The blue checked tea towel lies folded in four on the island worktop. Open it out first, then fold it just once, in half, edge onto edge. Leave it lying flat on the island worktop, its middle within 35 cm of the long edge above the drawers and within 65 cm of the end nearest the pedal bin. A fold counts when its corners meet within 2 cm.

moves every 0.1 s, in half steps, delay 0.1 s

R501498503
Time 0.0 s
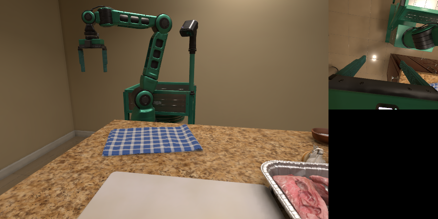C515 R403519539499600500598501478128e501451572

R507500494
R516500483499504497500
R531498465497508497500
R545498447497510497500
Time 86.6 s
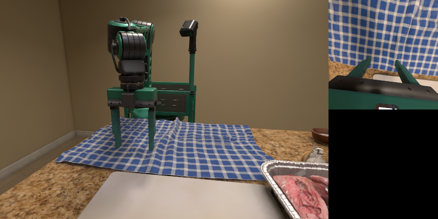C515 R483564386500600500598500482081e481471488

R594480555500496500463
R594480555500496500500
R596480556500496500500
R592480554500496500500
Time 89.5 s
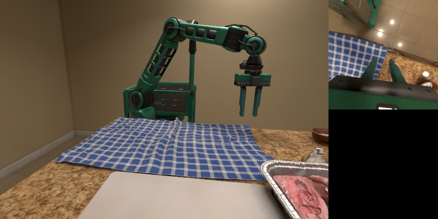C515 R590561451500600500600500492044e518463521

R468544515499524502500
R480542511497516501500
R493536506
R499526504500502500500
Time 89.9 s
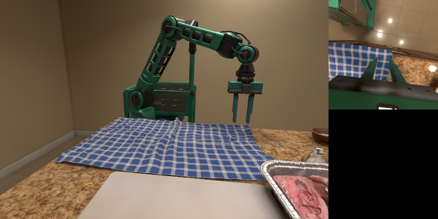C515 R585570453500600500598500478044e517462522

R499518502
R499514502
R501512503
R501508503
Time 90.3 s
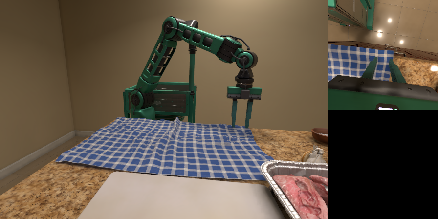C515 R585574453500600500598500478044e517463521

hold
hold
R500504504500500500490
R502504505500500500490
R502504505499500502490
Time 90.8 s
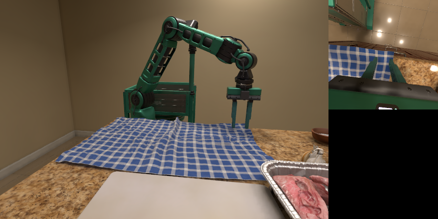C515 R585574453501600500597499478044e517463521

hold
R500504504500498500490
R500504504502498501490
R500504504502500501490
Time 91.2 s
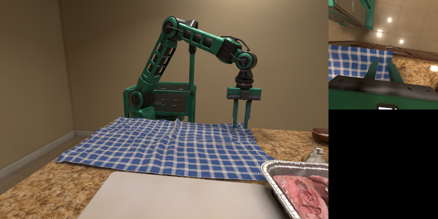C515 R585574453500600500598499478034e517463522

R500504504500500500490
R499504504499500502490
R499504504499500502490
R501504503500500500490
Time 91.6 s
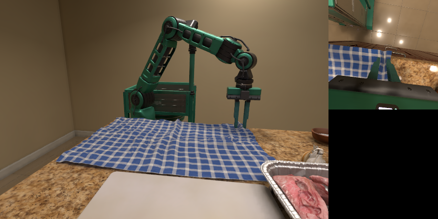C515 R585574453500600500598500478024e517463522

hold
R499504504501500503493
R499504504499500502493
R500504504500500500493
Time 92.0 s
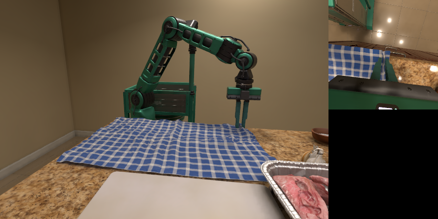C515 R585574453500600500598500478014e517463522

hold
R500504504500500500495
hold
hold
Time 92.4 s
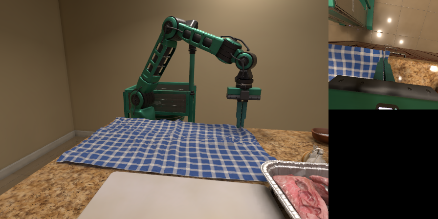C515 R585574454501600500598499478004e517463522

hold
hold
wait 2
R492490503
R481472503
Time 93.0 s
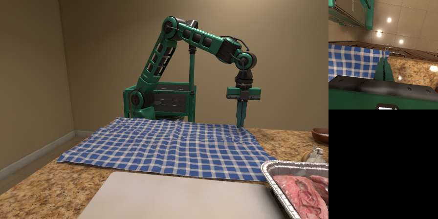C515 R585574454501600500598499478002e517462522

R466446504
R455428504501498503500
R441414507501496503500
R436412509500494500500
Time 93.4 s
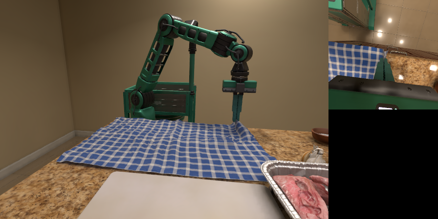C515 R577562454500600500598500479002e508457527

R429412515500492500500
R429418517501492503500
R427422516501490503500
R425420515500490500500
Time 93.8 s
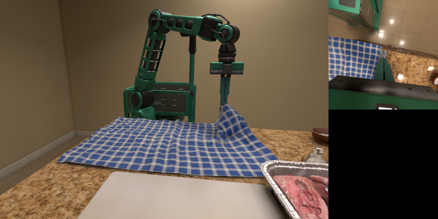C515 R562544456500600500599500484002e495451536

R425420515500490500500
R425420515499490502500
R426420518501490503500
R427420520502490501500
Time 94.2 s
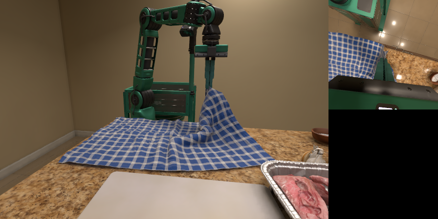C515 R545527459501600500600499492002e483447545

R422424523502490501500
R424430523500490500500
R447456520
R472484515499496502500
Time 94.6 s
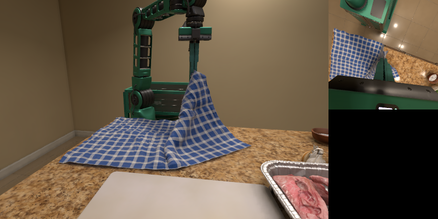C515 R530511463502600501600498499002e473446551

R482498512
R482498512499498502500
R483496510
R483494510
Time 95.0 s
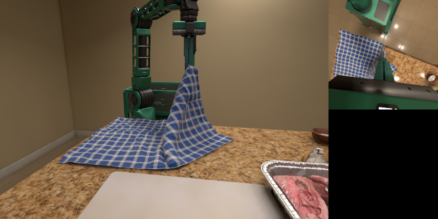C515 R527509464501600501600499501002e472446552

R482490512497498501500
R484488509
R488490502e519502486
R493500501499498502500e526502483
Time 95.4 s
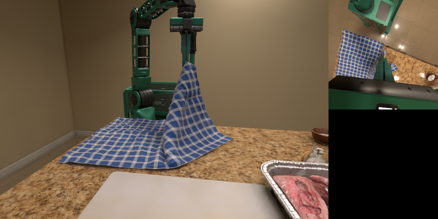C515 R524505463501600500600499501002e472446553

R491504507e523502486
R485502509498498499500e517500494
R485500511498498499500e514500497
R482502512e513500499
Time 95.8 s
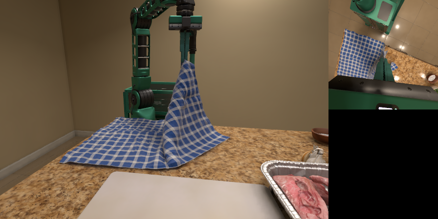C515 R522504463500600501600500503002e471446554

R472508515497498501500e509500504
R457518515497496501500e499500508
R448526516e491500507
R451532515500498500500e485500500
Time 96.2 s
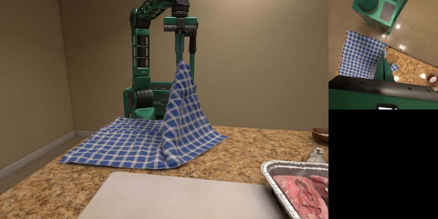C515 R515507465500600500600500505002e469445561

R441548517499496502500
R426570522
R419574524499496502500
R425574521
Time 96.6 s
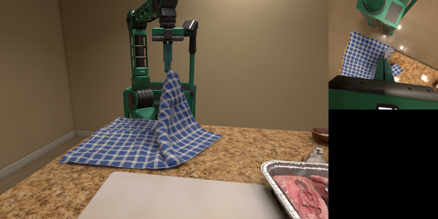C515 R501519469500600500600500507002e463446568

R422574523500496500500
R426572522
R424574523499498502500
R425574521499496502500
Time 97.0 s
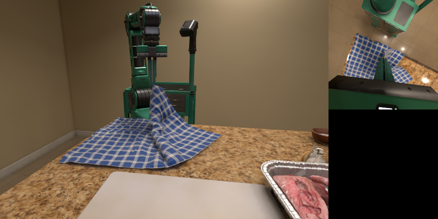C515 R485535473501600500600499509002e460447575

R423574521
R425572521500496500500
R426574522
R429574521499498502500
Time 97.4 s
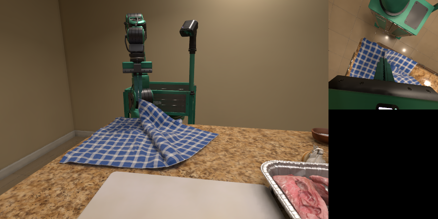C515 R468552477501600500599499512002e461447577

R432572518
R442562515
R456548513
R470532510
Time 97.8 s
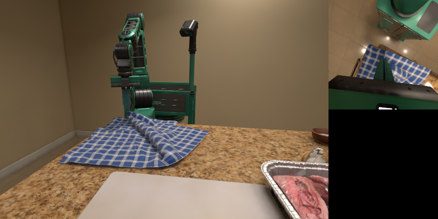C515 R455567480500600500599500512002e462447573

R487512506
hold
hold
hold
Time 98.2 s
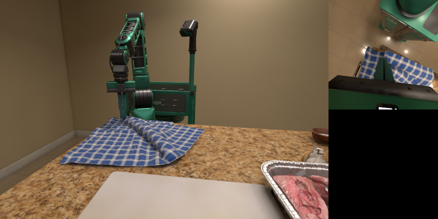C515 R452570481500600500599500512002e463446572

hold
hold
R502496501
hold
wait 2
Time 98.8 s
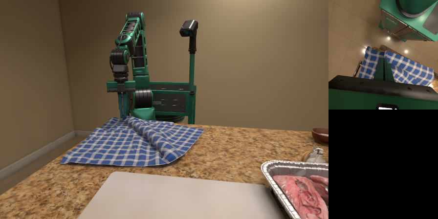C515 R452570481500600500599500512002e463446572

R501494503500500500540
R501488503500500500540
R501478503500498500540
R502466501500498500540
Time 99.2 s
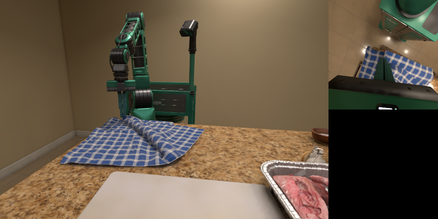C515 R452568481500600500599500513013e462447573

R507452499500500500531
R516444491500502500500
R539444477500506500500
R560452464500508500500
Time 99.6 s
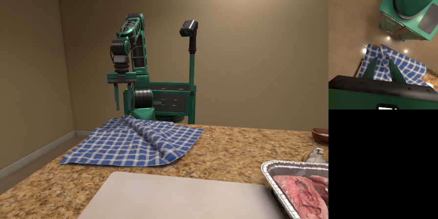C515 R456557478500600500599500511044e462447576

R576458455500510500500
R584466452500510500500
R590484452500508500500
R593502456498506499500
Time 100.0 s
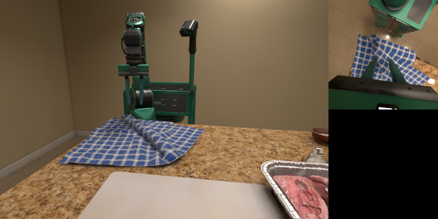C515 R473550467499600500600501504044e464446567

R597512457499504497500
R598514460501504498500
R596516459
R594516460498504499500
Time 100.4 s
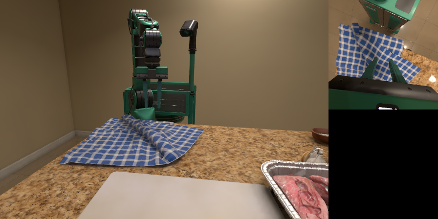C515 R494554458499600501600501501044e470446553

R594516458
R596516459498504499500
R596516459
R594514460499504497500
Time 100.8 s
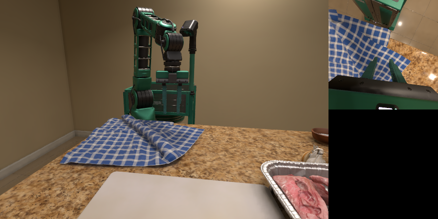C515 R514557449499600500600501498044e479447540

R589514460e557524417
R578512467498502499500
R559508476498502499500
R536504486
